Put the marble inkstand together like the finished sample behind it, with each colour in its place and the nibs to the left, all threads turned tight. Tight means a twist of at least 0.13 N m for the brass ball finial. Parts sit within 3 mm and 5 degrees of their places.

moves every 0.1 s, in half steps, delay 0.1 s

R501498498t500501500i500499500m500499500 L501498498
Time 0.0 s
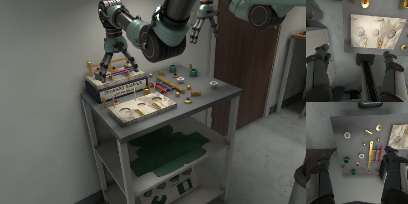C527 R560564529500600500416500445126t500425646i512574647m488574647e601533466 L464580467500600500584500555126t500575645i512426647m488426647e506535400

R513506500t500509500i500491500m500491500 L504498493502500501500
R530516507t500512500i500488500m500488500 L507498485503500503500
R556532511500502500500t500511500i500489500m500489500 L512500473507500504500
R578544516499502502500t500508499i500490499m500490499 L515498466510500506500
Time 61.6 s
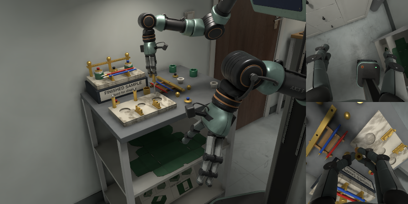C527 R497599514507600493478495403001t500490644i512510647m488507645e570553534 L521598360459591494484500599126t500575645i512426647m488426647e621567375

R503508500
hold
hold
hold
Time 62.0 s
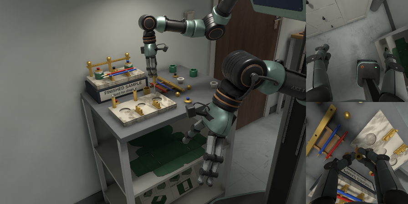C527 R497601514506600493478495403001t500490645i512510647m488507646e571554533 L521598360458591494484500599126t500575645i512426647m488426647e621567375

hold
R504518498502500501500
R501538498503500500500
R503558497
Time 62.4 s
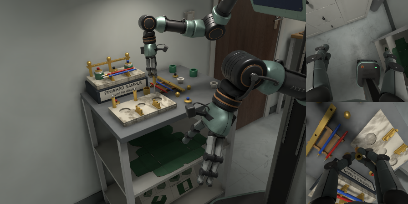C527 R497601514506600493478495403001t500490645i512510647m488507646e571554533 L521598360458591494484500599126t500575645i512426647m488426647e621567375

R501560498
R504550498502500501500
R503530500
R503512500
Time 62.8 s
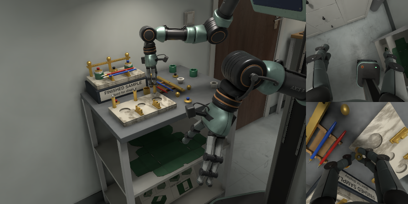C527 R497614514507600494477496403001t500490645i512510647m488507646e572557528 L521598360459591494484500599126t500575645i512426647m488426647e621567375

hold
hold
Rt500508496i500490495m500497499
Rt500503499i500496499m500499500
Rt500499500i500501500m500501500
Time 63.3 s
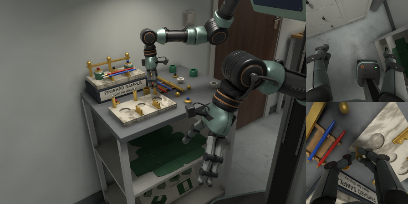C527 R497616514506600495478496403001t500490645i512510647m488507646e573558527 L521598360459591494484500599126t500575645i512426647m488426647e621567375

Rt500498500i500502500m500502500
Rt500497500i500503500m500504500
Rt500496500i500504500m500505500
Rt500493500i500506499m500510500
